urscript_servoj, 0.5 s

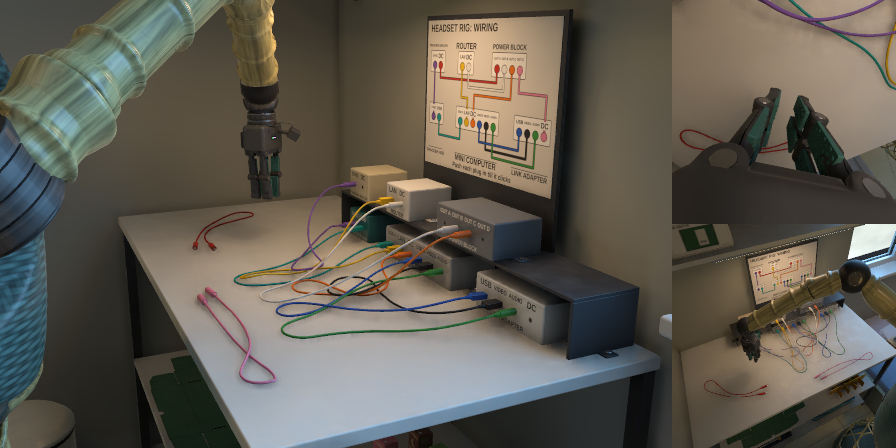R joints 126 -12 38 73 -30 -59 120, 803 204 127, 1 -2 -100, -95 -32 -1, 21. Torso joints 561. Camera -192 -1020 464, 68 69 -26, 71 -71 -1
servoj([2.1919, -0.2016, 0.6584, 1.2740, -0.5192, -1.0307, 2.0864])
rq_move(208)
set_torso([0.561])

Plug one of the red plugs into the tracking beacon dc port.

servoj([2.1963, -0.2468, 0.6938, 1.3641, -0.5457, -0.9603, 2.5714])
rq_move(111)
